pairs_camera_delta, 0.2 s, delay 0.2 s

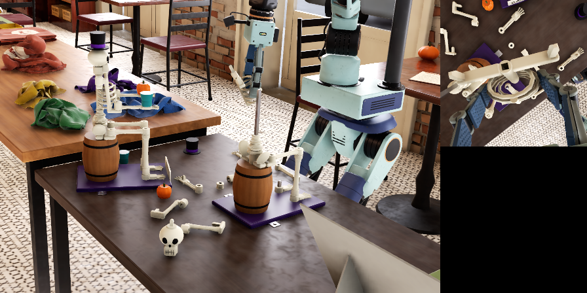R 82 -163 1665, -13 93 34, -15 -36 92, 83. Base. Camera 741, 4 -93 -36

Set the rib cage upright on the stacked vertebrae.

position x=+15 y=-46 z=-95 rotation rx=-6.1 ry=-26.2 rz=+11.0 grip=-4
